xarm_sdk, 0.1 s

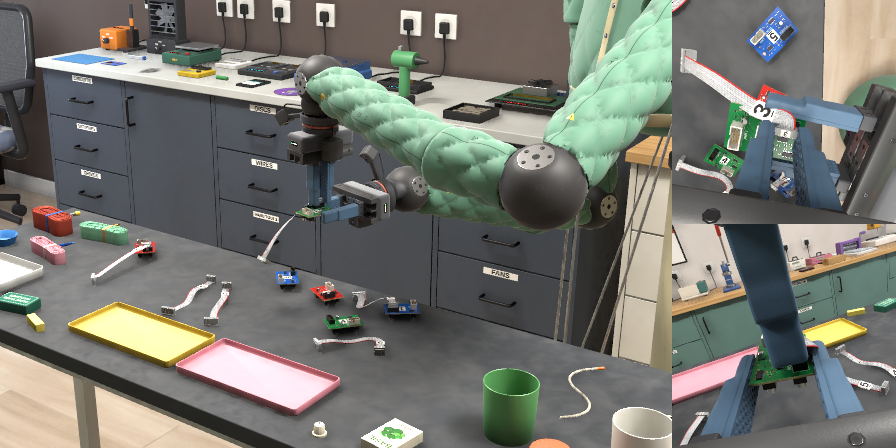R 705 99 955, 88 48 -2, 48 -88 -1, 39. L 703 89 982, 1 -1 -100, -87 -49 -1, 16. Camera 942 1724 1521, -15 -93 -34, -99 16 0
right.set_servo_cartesian([705.4, 99.0, 954.7, -162.3, -89.1, 11.0])
right.set_gripper_position(304)
left.set_servo_cartesian([702.6, 89.2, 982.3, -179.5, -0.9, -61.0])
left.set_gripper_position(124)

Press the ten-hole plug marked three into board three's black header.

right.set_servo_cartesian([705.0, 98.6, 959.8, -201.2, -89.6, 49.8])
right.set_gripper_position(4)
left.set_servo_cartesian([701.7, 89.4, 978.7, -179.4, -0.5, -61.0])
left.set_gripper_position(0)
